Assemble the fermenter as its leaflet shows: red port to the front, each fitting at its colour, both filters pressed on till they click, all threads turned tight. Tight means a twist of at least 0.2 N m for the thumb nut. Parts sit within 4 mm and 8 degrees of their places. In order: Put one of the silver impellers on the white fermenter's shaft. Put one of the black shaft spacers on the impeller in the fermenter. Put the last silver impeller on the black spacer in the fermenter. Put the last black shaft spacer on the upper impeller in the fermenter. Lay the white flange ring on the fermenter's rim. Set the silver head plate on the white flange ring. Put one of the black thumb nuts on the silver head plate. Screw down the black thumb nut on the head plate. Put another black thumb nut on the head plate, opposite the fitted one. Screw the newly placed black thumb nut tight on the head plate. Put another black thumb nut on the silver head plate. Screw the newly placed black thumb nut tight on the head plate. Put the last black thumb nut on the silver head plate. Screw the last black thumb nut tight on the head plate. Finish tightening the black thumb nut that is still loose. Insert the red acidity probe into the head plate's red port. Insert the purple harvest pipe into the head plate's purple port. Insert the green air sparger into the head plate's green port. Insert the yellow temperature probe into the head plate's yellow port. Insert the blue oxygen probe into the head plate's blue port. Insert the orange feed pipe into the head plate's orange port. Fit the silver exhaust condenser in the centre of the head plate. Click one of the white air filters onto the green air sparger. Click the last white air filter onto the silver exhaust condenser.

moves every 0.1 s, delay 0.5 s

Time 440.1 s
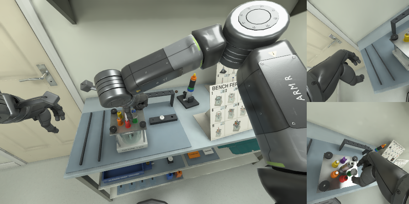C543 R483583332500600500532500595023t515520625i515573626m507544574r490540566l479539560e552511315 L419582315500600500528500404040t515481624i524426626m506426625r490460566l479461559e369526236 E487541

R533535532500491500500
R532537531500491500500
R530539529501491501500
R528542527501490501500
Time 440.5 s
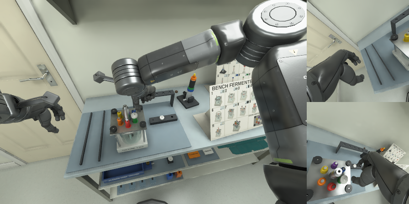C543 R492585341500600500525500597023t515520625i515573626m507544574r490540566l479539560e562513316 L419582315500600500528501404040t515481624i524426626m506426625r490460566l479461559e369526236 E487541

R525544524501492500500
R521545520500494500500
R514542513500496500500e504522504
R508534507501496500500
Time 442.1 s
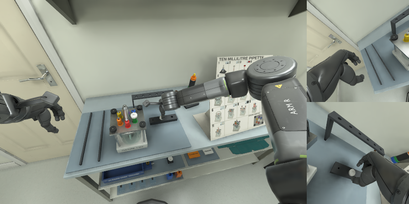C543 R516629366500600500497500600023t515520625i515573626m507544574r490540566l479539560e582540319 L418582315499600500528500404040t515481624i524426626m506426625r490460566l479461559e369526236 E487541

hold
hold
Rt500507500i500494500
Rt500513500i501488500
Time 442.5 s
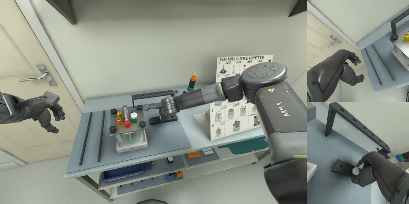C543 R516635366500600500497500600023t515520625i515573626m507544574r490540566l479539560e581544319 L418582315499600500528500404040t515481624i524426626m506426625r490460566l479461559e369526236 E487541

Rt500507500i501492500
Rt500507498i500494498r500500499l500500499
Rt501511496i501489496m500500497r500500497l500500498
Rt501517495i502485495l501500497
Rm500500497r500500497
Rm500500497r500500497l501501497
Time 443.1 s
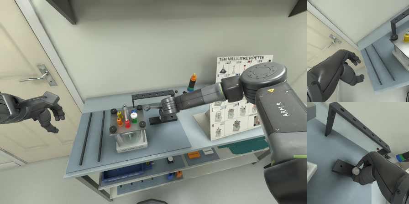C543 R516635366500600500497500600012t515528625i515566626m507544574r490540566l479539560e581544319 L418582315499600500528500404040t515481624i524426626m506426625r490460566l479461559e369526236 E487541

Rm500500497
Rm500500497r500500497l500500498
Rm500500497r500501497l500500498
R500497499
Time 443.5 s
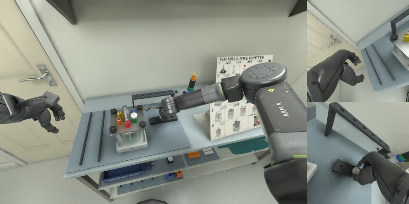C543 R516635366500600500497500600010t515529624i515565625m507544571r490540563l479539557e581544319 L418582315499600500528500404040t515481624i524426626m506426625r490460566l479461559e369526236 E487541

R500487499t502515496m500500497r500501497l500501498
R500474499
R497461497
R492453492m500501498r500501499l500501499e501470495
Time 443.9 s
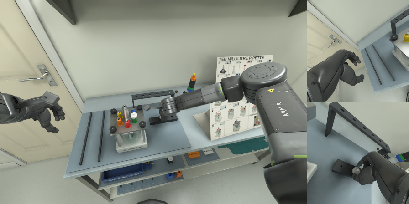C543 R516635366500600500497500600010t515529624i515565625m507544568r490540560l479539554e581544319 L418582315499600500528500404040t515481624i524426626m506426625r490460566l479461559e369526236 E487541

R486449488
R481451485
R477454481r500501499l500501499
R474456479
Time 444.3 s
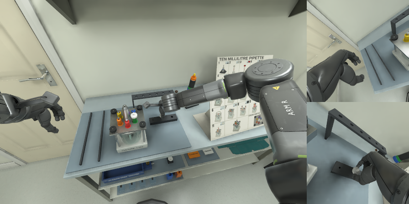C543 R516626365500600500498500600010t515529624i515565625m507544564r490541557l478540552e583539318 L418582315499600500528500404040t515481624i524426626m506426625r490460566l479461559e369526236 E487541

R471459477
R469461475
R468463474
R468464474e472476496
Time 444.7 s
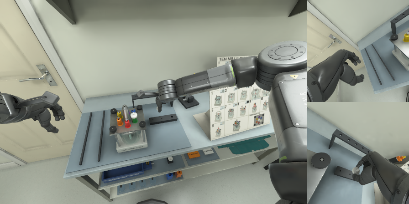C543 R510609361499600500498500600011t515529624i515565625m507545563r490542557l478541551e582530317 L418582315499600500528500404040t515481624i524426626m506426625r490460566l479461559e369526236 E487541

R467465473e470475494
R467466473
R467468474
R470471476
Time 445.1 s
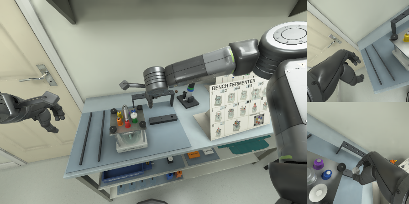C543 R496591351500600500498500600011t515529624i515565625m507545563r490542556l478542551e573519316 L418582315499600500528500404040t515481624i524426626m506426625r490460566l479461559e369526236 E487541

R476479480
R483487485
R491493491
hold
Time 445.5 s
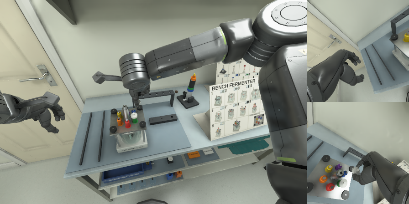C543 R484580342500600500498500600011t515529624i515565625m507545563r490542556l478542551e564512314 L418582315500600500528500404040t515481624i524426626m506426625r490460566l479461559e369526236 E487541

hold
hold
hold
hold
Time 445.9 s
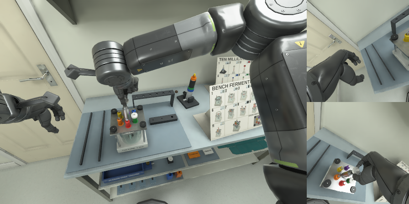C543 R475573335500600500498500600011t515529624i515565625m507545563r490542556l478542551e555507312 L419582315500600500528500404040t515481624i524426626m506426625r490460566l479461559e369526236 E487541

R501501499
R501503499
R501505499
R502505500
hold
R501501501
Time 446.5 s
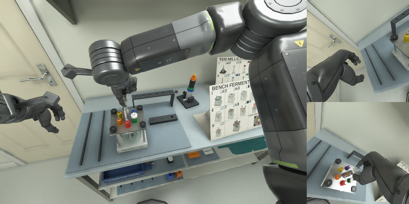C543 R475572334500600500497500600011t515529624i515565625m507545563r490542556l478542551e553507312 L419582315500600500528500404040t515481624i524426626m506426625r490460566l479461559e369526236 E487541

R500500500
R500500498
hold
R502499498
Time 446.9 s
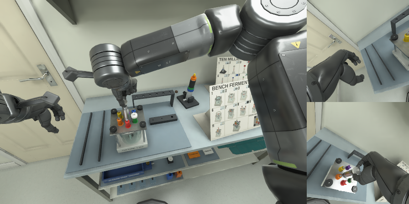C543 R474574334500600500497500600011t515529624i515565625m507545563r490542556l478542551e553507313 L419582315500600500528500404040t515481624i524426626m506426625r490460566l479461559e369526236 E487541

R503499499
R503500500
hold
R502500500
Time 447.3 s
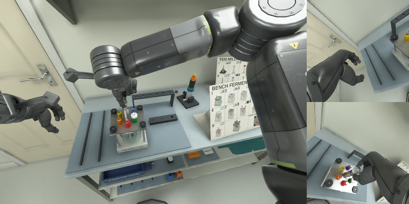C543 R474575335500600500497500600011t515529624i515565625m507545563r490542556l478542551e553508313 L419582315500600500528500404040t515481624i524426626m506426625r490460566l479461559e369526236 E487541

R501501500
R501503499
R500504499
R501503499
